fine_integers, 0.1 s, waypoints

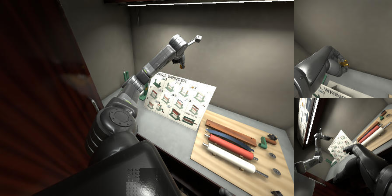R 197 -21 182, -28 96 6, 96 27 3, 96, tips 15 -12 123, 21 106 124, 4 106 125, -13 107 122, -28 104 102. L 544 552 309, 44 -10 -89, -40 -91 -9, 7, tips 17 -31 124, 16 -62 125, 7 -45 63, -10 -43 56, -22 -42 51. Base. Head 63 41. Camera 28 77 590, 34 67 -66, 89 -45 0
19745,-2064,18165,-9451,-12987,-10485,9600,1496,-1203,12307,2110,10565,12424,396,10633,12532,-1253,10669,12163,-2813,10436,10222,54352,55172,30900,29790,-6545,7304,693,1653,-3139,12412,1573,-6184,12528,689,-4479,6258,-998,-4301,5616,-2203,-4216,5087,0,0,0,10995,7204

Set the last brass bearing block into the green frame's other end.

19710,-2020,18175,-9437,-12971,-10493,9600,1492,-1200,12307,2112,10562,12425,393,10631,12533,-1256,10666,12164,-2815,10434,10224,50440,64790,31661,30831,-3172,6767,0,1860,-5132,11713,1860,-4330,11868,688,-4481,6250,-1008,-4322,5612,-2168,-4218,5077,-20,7,2,10892,7201
